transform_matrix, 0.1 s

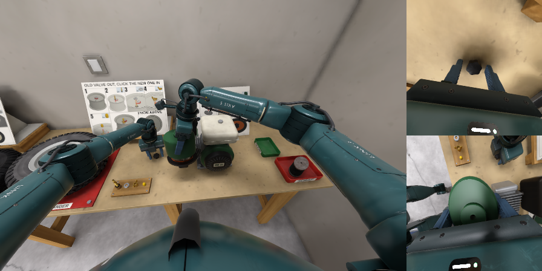R 486 54 227, -1 30 -95, 100 2 -1, 83. L 608 203 19, 1 0 -100, 21 -98 0, 52. Base. Head -5 42. Camera 113 -8 592, 74 -7 -67, -9 -100 0
right matrix: -0.019 1.000 -0.014 0.486 0.953 0.023 0.301 0.054 0.301 -0.008 -0.954 0.227; gripper: 0.083
left matrix: 0.978 0.208 0.009 0.608 0.208 -0.978 0.005 0.203 0.010 -0.003 -1.000 0.019; gripper: 0.052
base: 0.000 0.000 0.000
head: -0.090 0.732

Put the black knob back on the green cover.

right matrix: -0.019 1.000 -0.013 0.486 0.953 0.022 0.301 0.054 0.301 -0.007 -0.954 0.218; gripper: 0.072
left matrix: 0.978 0.209 0.009 0.608 0.209 -0.978 0.005 0.203 0.010 -0.003 -1.000 0.019
